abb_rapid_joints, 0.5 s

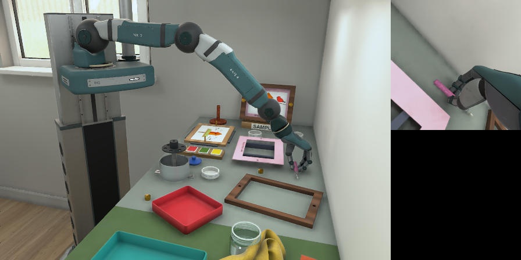R joints -46 84 52 8 -1, 559 531 17, 0 -1 -100, 69 72 -1, 8, tips 15 36 124, 23 59 126, 7 58 125. Torso joints 771. Base. Camera 1197 -312 507, -79 51 -34, 54 84 0
MoveAbsJ [-45.6,83.8,51.9,7.7,-0.8], vmax, fine, tool0;
g_MoveTo 7.6;
Set_thumb [15.1,35.9,124.4];
Set_index [23.5,58.7,125.8];
Set_middle [6.6,58.2,125.4];
Set_torso [770.6];
Set_base [0.0,0.0,0.0];

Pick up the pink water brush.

MoveAbsJ [-43.8,76.0,61.0,6.4,-0.7], vmax, fine, tool0;
g_MoveTo 0.0;
Set_thumb [17.0,51.4,119.4];
Set_index [22.0,50.4,123.0];
Set_middle [6.0,52.0,122.6];
Set_base [0.1,0.0,0.0];
